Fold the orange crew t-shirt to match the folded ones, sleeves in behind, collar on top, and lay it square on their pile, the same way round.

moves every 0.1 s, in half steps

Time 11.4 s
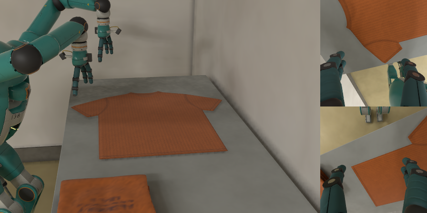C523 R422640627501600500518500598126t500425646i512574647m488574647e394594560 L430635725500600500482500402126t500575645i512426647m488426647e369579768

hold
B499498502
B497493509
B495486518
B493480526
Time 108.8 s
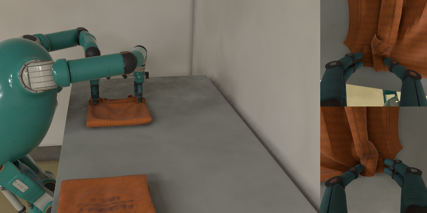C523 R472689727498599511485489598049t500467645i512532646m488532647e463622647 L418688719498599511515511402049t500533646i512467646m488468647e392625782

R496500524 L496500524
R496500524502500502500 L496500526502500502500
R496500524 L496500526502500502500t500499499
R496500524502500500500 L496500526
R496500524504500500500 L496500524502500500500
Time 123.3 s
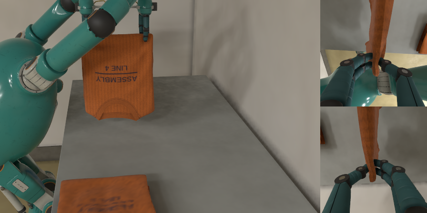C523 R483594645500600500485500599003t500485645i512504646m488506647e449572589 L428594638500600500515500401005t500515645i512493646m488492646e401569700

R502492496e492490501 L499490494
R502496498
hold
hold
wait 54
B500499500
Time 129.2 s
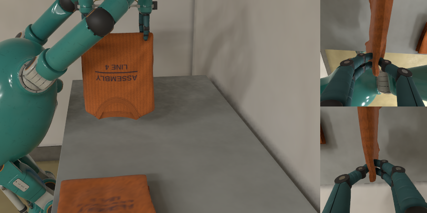C523 R483594644500600500485500599003t500485645i512504646m488506647e448570589 L428593637500600500515500401005t500515645i512493646m488492646e401568698

B499497500
B498495500
B497494500
B497492500
B496490500
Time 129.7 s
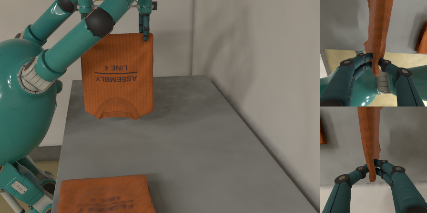C523 R483593641500600500485500599003t500485645i512504646m488506647e448570586 L428593634500600500515500401005t500515645i512493646m488492646e401568695

B495488500
B495486500
B494484500
B493482500
B493481500
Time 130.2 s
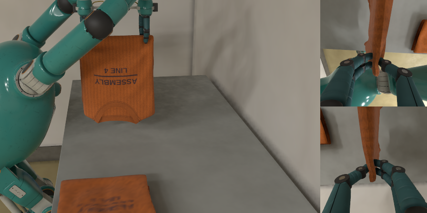C523 R484594632500600500485500599003t500485645i512504646m488506647e449570577 L428593625500600500515500401005t500515645i512493646m488492646e401568687

B492479500
B491477500
B491476500
B490475500
B489473501
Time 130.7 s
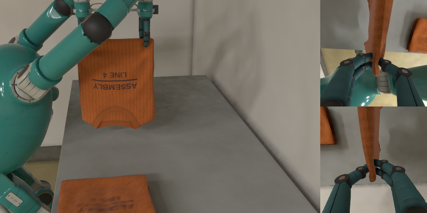C523 R485594618500600500485500599003t500485645i512504646m488506647e450570564 L429593611500600500515500401005t500515645i512493646m488492646e402568673

B489471501
B489470500
L502500498 B488468500
R500500500 B487467500
B487466500
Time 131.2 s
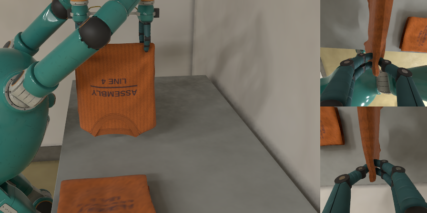C523 R486594599500600500485500599003t500485645i512504646m488506647e451570546 L430593592500600500515500401005t500515645i512493646m488492646e403568655

B487466500
B486464500
B486463500
B486463500
B485462501
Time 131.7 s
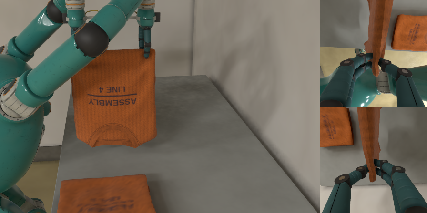C523 R487594578500600500485500599003t500485645i512504646m488506647e452570525 L431593571500600500515500401005t500515645i512493646m488492646e404568634

B485461501
B485460500
B485460500
B484460500
B484460500
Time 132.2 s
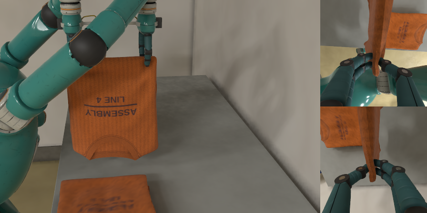C523 R488594555500600500484500599003t500485645i512504646m488506647e453570502 L433593548500600500515500401005t500515645i512493646m488492646e405568611

B484460500
B484459500
B485459500
B485459501
B484460501
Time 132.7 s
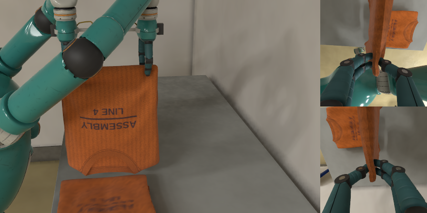C523 R490594531500600500484500599003t500485645i512504646m488506647e454570478 L434593524500600500515500401005t500515645i512493646m488492646e406568587

B484460500
B485461500
B485461500
B485461500
B486462500
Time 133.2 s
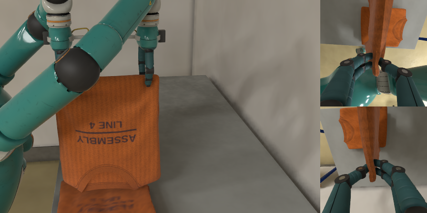C523 R491594508500600500484500599003t500485645i512504646m488506647e456570455 L435593501500600500515500401005t500515645i512493646m488492646e408568564

B486463500
B486464500
B486465501
B487466501
B487467500
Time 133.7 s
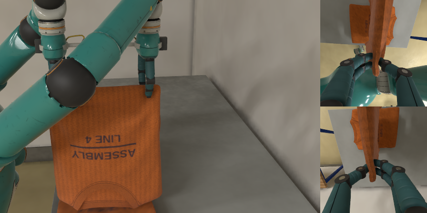C523 R492594488500600500484500599003t500485645i512504646m488506647e457570434 L436593480500600500516500401005t500515645i512493646m488492646e409568544

B488468500
B488469500
B489470500
B489472500
B490474500
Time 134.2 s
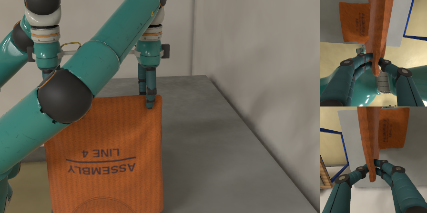C523 R493594470500600500484500599003t500485645i512504646m488506647e458570417 L437593463500600500516500401005t500515645i512493646m488492646e410568526

B490475500
B491476500
B492478500
B492480500
B493482500
